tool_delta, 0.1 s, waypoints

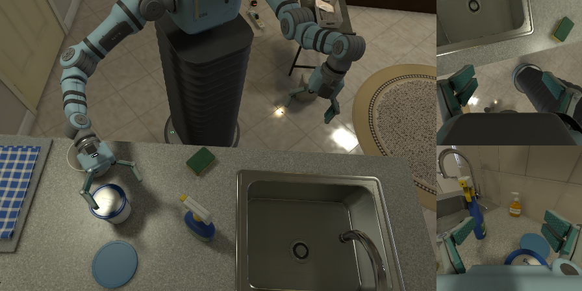R -232 769 239, 58 20 -79, -80 -4 -60, 120. L 308 745 503, -19 96 -21, -96 -13 26, 120. Camera 998, 4 89 45, 100 -5 0

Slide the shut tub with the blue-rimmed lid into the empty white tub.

R479514499484510503500 L521525483496506516500
